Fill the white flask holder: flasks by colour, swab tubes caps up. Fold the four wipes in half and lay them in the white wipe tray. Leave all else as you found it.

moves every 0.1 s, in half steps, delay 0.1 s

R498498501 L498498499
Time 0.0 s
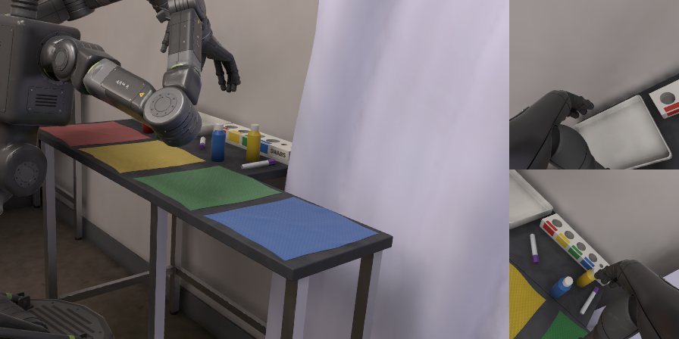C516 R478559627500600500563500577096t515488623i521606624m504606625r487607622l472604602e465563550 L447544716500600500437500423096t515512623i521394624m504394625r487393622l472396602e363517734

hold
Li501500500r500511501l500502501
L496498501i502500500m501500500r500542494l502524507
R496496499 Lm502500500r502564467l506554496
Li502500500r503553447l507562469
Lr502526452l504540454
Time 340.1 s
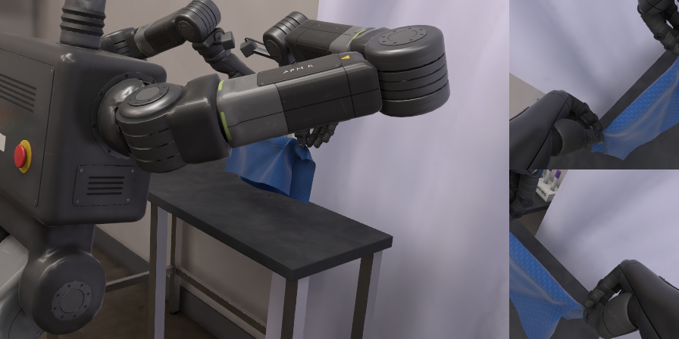C516 R530566535500600500560500580000t515537623i521550625m505548623r488547622l472549609e552519442 L497564568498600502413499451000t517453625i521439625m503448628r487451622l473449609e426538609

B502554501
B502558501
B503560501
B503563501
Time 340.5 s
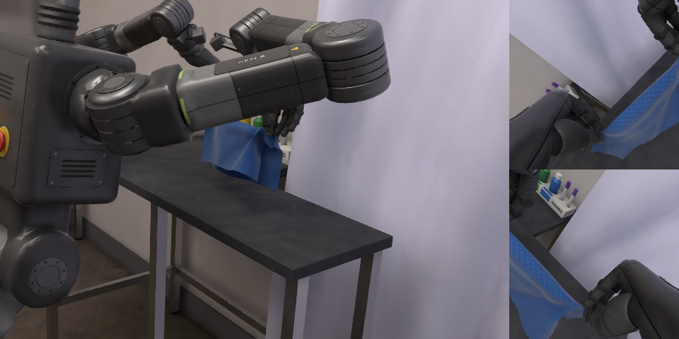C516 R514566554500600500560500580000t515537623i521550625m505548623r488547622l472549609e537519460 L481564587498600502413499451000t517453625i521439625m503448628r487451622l473449609e411538627

B503567501
R496498501 B503569501
B503570501
B503573501
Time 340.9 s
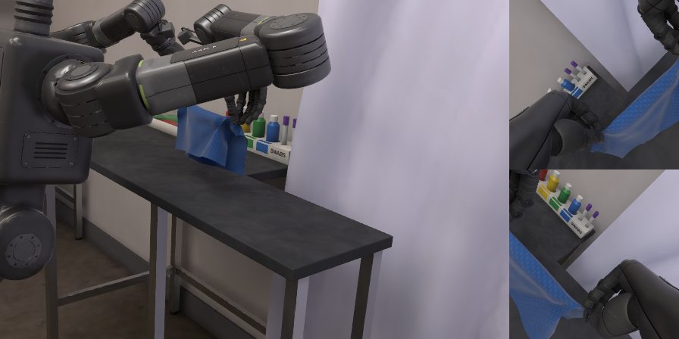C516 R495566576500600500559500581000t515537623i521550625m505548623r488547622l472549609e519519482 L463564610498600502413499451000t517453625i521439625m503448628r487451622l473449609e393538649

B503572501
B503574501
B503573501
B503573501
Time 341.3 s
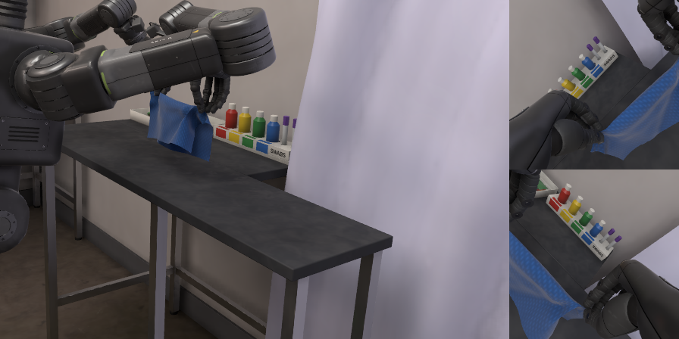C516 R475566601500600500559500581000t515538623i521550625m505548623r488547622l472549609e499519507 L442564635498600502413499450000t517453625i521439625m503448628r487451622l473449609e372538673

B503572501
B502571502
B502568502
B503567501
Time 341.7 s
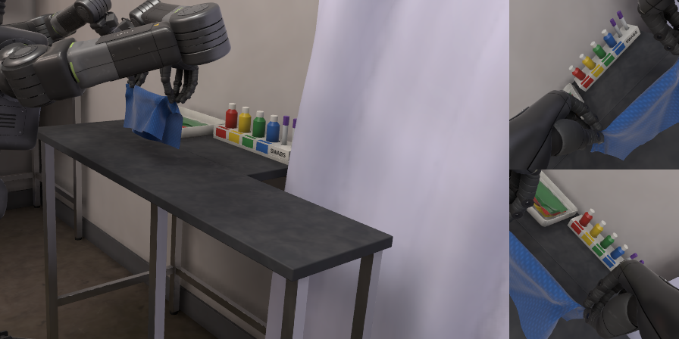C516 R454566626500600500559500581000t515538623i521550625m505548623r488547622l472549609e479519532 L421564659498600502413499450000t517453625i521439625m503448628r487451622l473449609e351538697

B503564501
B503562501
B503558501
B502554500
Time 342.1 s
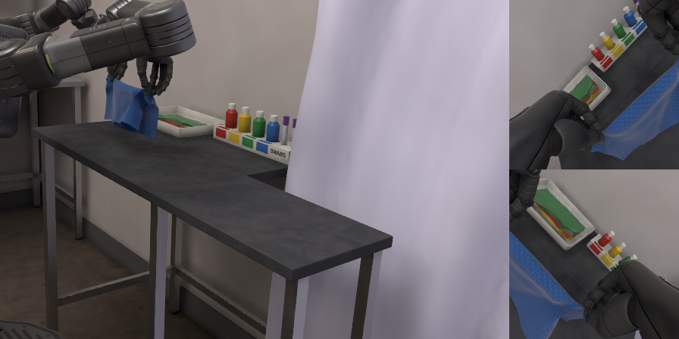C516 R436566648500600500558500581000t515538623i521550625m505548623r488547622l472549609e461519554 L403564680498600502414499450000t517453625i521439625m503448628r487451622l473449609e333538719

B502549500
B502546501
B502541501
B501536501
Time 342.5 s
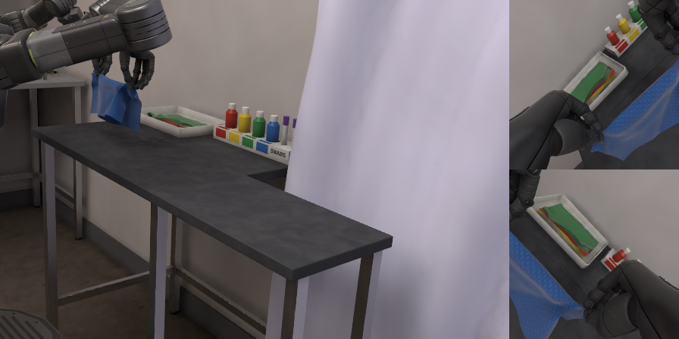C516 R422566664500600500558500581000t515538623i521550625m505548623r488547622l472549609e446519571 L389564697498600502414499450000t517453625i521439625m503448628r487451622l473449609e318538736

B501531500
B501526500
B501520500
B501515501
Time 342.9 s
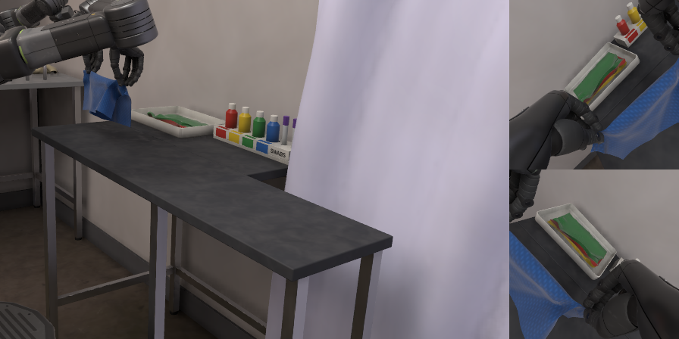C516 R414566674500600500558500581000t515538623i521550625m505548623r488547622l472549609e437519582 L381564707498600502414499450000t517453625i521439625m503448628r487451622l473449609e309538746

B500509500
hold
hold
hold
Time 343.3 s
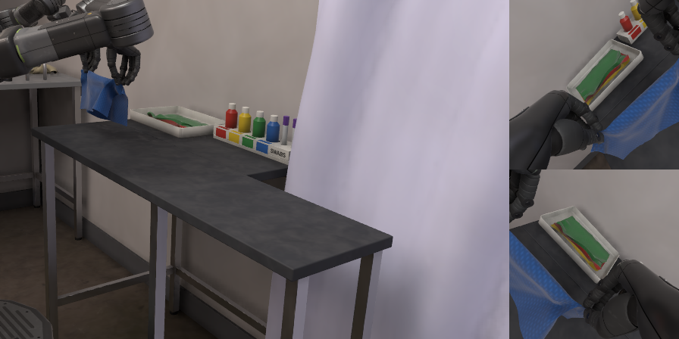C516 R412566676500600500558500581000t515538623i521550625m505548623r488547622l472549609e434519585 L379564709498600502414499450000t517453625i521439625m503448628r487451622l473449609e306538750

hold
hold
hold
hold
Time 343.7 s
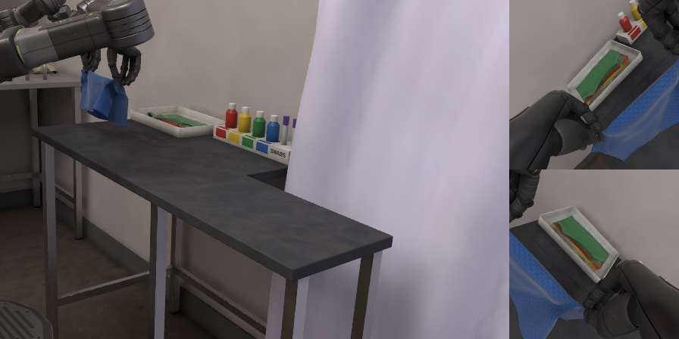C516 R412566676500600500558500581000t515538623i521550625m505548623r488547622l472549609e434519585 L379564709498600502414499450000t517453625i521439625m503448628r487451622l473449609e306538750

hold
hold
hold
hold
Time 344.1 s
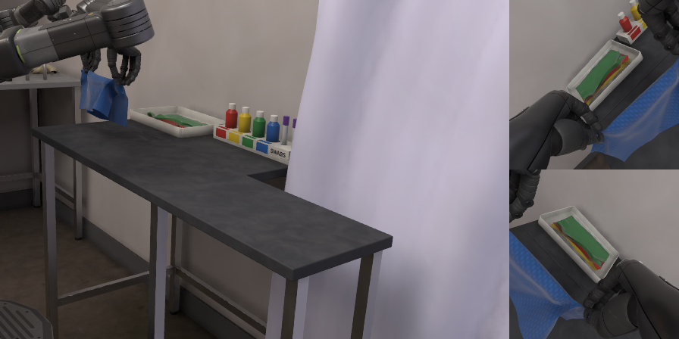C516 R412566676500600500558500581000t515538623i521550625m505548623r488547622l472549609e434519585 L379564709498600502414499450000t517453625i521439625m503448628r487451622l473449609e306538750

hold
hold
hold
hold
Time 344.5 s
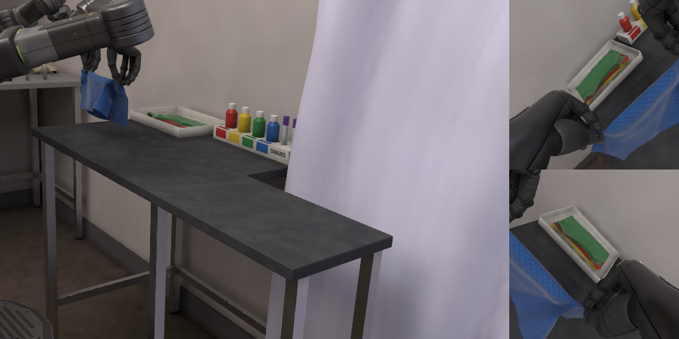C516 R412566676500600500558500581000t515538623i521550625m505548623r488547622l472549609e434519585 L379564709498600502414499450000t517453625i521439625m503448628r487451622l473449609e306538750

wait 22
R500498500 L500498500
R501498504501500498500 L501498504501500498500
R504498507503500495500 L504498507503500495500
R507496511507500494500 L507498511507500494500
R512496513508500492500 L512498515508500492500
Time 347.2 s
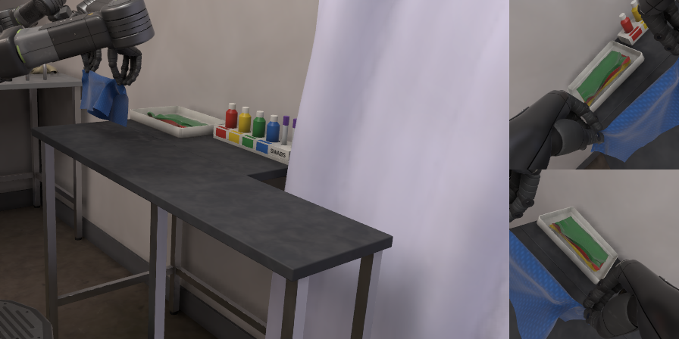C516 R413566677502600501558498581000t515538623i521550625m505548623r488547622l472549609e434520585 L380564709499600503414501450000t517453625i521439625m503448628r487451622l473449609e306539750

R515496517510500489500 L515498519510502489500
R516496521510500489500 L518498522509502487500
R519496524511502487500 L519498524511500487500
R519496524511502487500 L519498524513500486500
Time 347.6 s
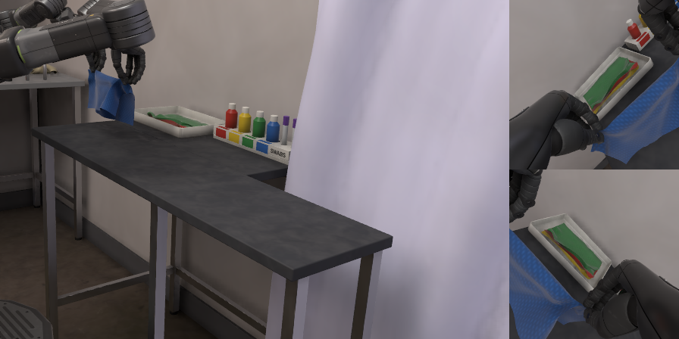C516 R416566681508599507558489581000t515538623i521550625m505548623r488547622l472549609e435521586 L384564713506599509414510451000t517453625i521439625m503448628r487451622l473449609e305540750

R519496524513500486500 L519498524513500486500
R521498523513500486500 L521498523511500487500
R521498523513500486500 L521498525511500487500
R519496524511502487500e503502510 L521498525513502486500
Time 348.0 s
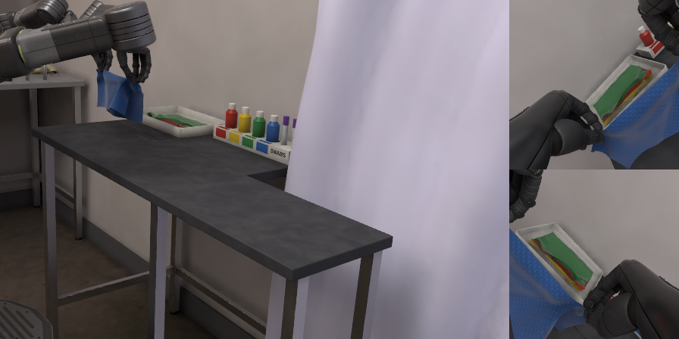C516 R421565686518597515557477579000t514538623i521550625m505548623r488547622l472549609e435522588 L388563719515597518415522452000t517453625i521439625m503448627r487451622l473449609e303541751

R519496524511502487500e502504514 L519498526513502486500
R519496524511500487500e501504512 L519498524511500487500
R518500522511500489500 L519498524510500485500
R521496523513500486500 L521498525512500484500
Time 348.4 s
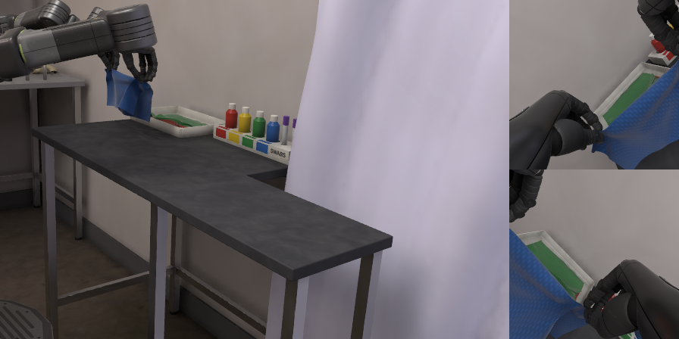C516 R425565692526594522555466577000t514538623i521550625m505548623r488547622l472549609e436523591 L393563725524594526417533455000t517453625i521439625m503448627r487451622l473449609e302543751

R518496522513502486500 L519498526513500486500
R516498523511500487500 L518498522511500489500e494506502
R515498519510500489500 L518498520510502489500e494504502
R514498515508500492500 L515498517508500490500
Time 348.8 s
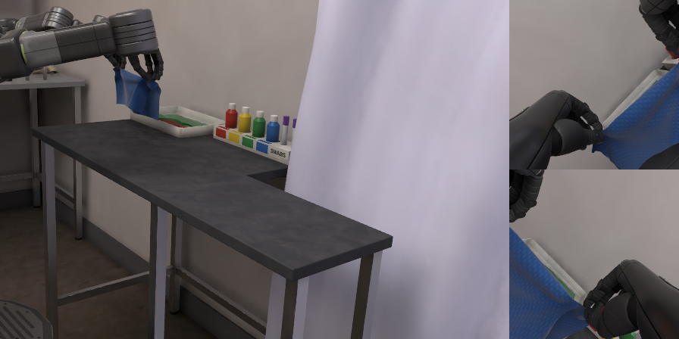C516 R430565697535589530551455573000t514538623i521550625m505548623r488547622l472549609e436526593 L398563730532589533421544458000t517453625i521439625m503448627r487451622l473449609e301546751

R511498511506500492500 L510500514506500492500
R506496509505500495500 L506498507505500495500
R503496503503502497500 L501498504503500495500
L501498502
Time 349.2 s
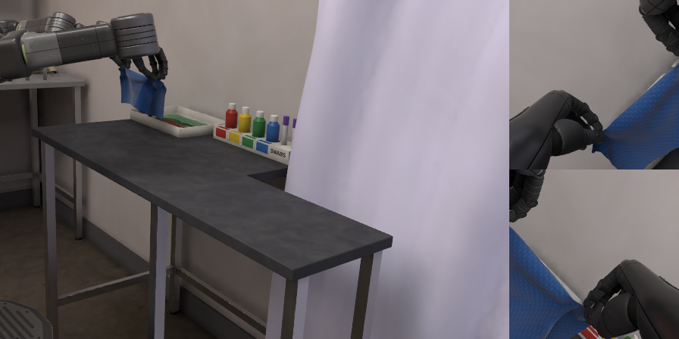C516 R433564700539585534549449571000t514538623i521550625m505548623r488547622l472549609e437527595 L401563733537585537423551461000t517453625i521439625m503448627r487451622l473449609e300547752

R498498501502500499500
R498498501
hold
hold
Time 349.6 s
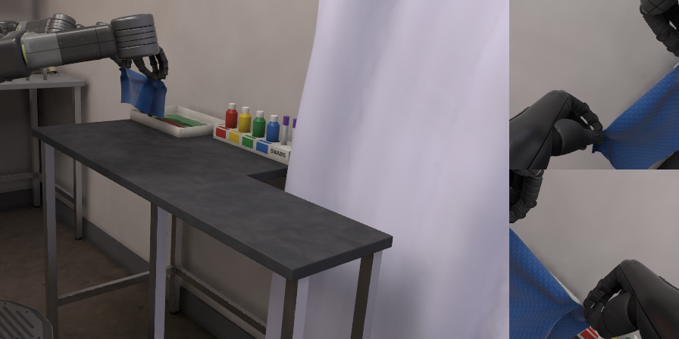C516 R433564700540585535549448570000t514538623i521550625m505548623r488547622l472549609e437528595 L401563734538584538424552461000t517453625i521439625m503448627r487451622l473449609e300548752

hold
hold
hold
hold
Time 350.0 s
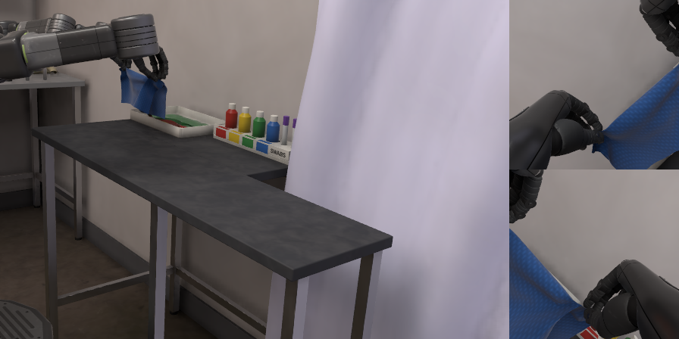C516 R433564700540585535549448570000t514538623i521550625m505548623r488547622l472549609e437528595 L401563734538584538424552461000t517453625i521439625m503448627r487451622l473449609e300548752

L498496499
hold
hold
hold
